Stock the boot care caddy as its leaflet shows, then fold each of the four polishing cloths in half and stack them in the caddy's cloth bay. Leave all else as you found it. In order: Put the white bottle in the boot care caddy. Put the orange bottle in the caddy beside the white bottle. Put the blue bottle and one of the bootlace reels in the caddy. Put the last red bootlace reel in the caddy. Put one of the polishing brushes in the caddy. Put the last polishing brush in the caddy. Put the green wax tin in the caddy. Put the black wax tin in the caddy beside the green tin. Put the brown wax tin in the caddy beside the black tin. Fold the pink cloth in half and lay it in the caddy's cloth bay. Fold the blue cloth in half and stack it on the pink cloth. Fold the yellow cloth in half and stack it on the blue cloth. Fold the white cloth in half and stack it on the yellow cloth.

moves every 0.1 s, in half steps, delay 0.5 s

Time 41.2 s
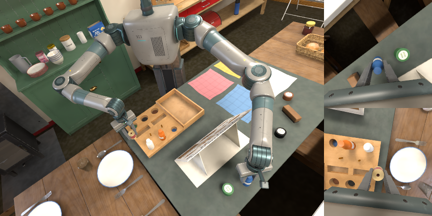C549 R416718390500600500420500440037e343637431 L562736322500600500401500485037e580643403

L497482505e497488495
L497464507
L497430507
L494404510
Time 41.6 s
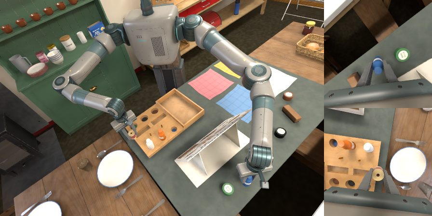C549 R417718390500600500420500440037e343637431 L562736322500600501401500485037e580643402

L494380510
L493370512
L491364514500502500500e520438508
L484366520
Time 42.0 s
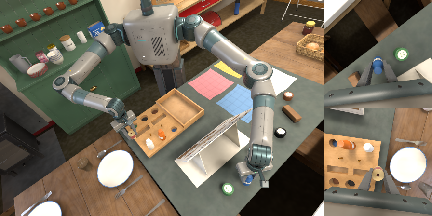C549 R417718390500600500420500440037e343637431 L562731323500600500401500485037e582640403

L478370530500506500500
L470372538500508502500
L465376545502510501500
L462376548502512500500
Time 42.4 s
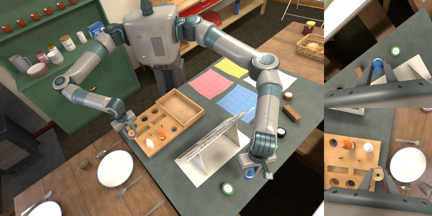C549 R416718390500600500420500440037e342637431 L561710324500600500401500485037e587630405

L460378550502512500500e506448507
L457380551500512500500
L452392557500514500500
L443408565500514500500
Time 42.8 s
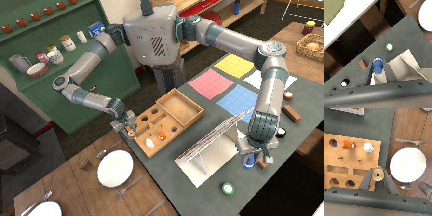C549 R416718390500600500420500440037e342637431 L557689329500600499401500489037e592621408

L429434576502516500500
L420456587502518501500
L411474593502520501500
L408484598502520501500
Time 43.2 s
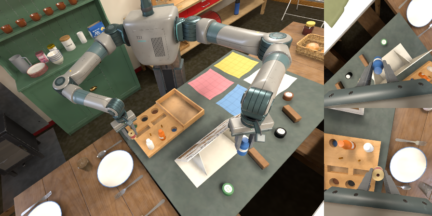C549 R416718390500600500420500440037e342638431 L550669338500600499400500496037e594613411

L405498596502520501500e487492489
L407514594502518501500
L411536586502518501500
L414558582502516501500
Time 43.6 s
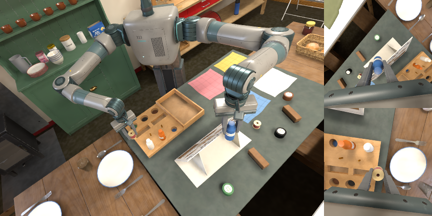C549 R416718390500600500420500440037e342638431 L538660351500600499400500506037e595610412

L417574577502516501500
L417580575502516501500
L419580576502516500500
L419578576500516500500
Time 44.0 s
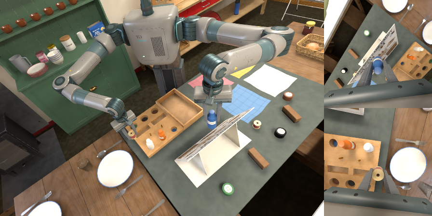C549 R416718390500600500420500440037e343637431 L523661366500600499401500517037e594609411

L419578576500516500500
L421580574500516502500e444538462
L421580574502516501500
L421578574502516501500
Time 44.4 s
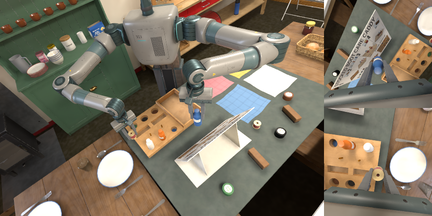C549 R417718390500600500420500440037e343637431 L509675379500600500404500527037e589615406

L422580572500514502500
L428582568500514502500
L436586562500510500500
L445588556
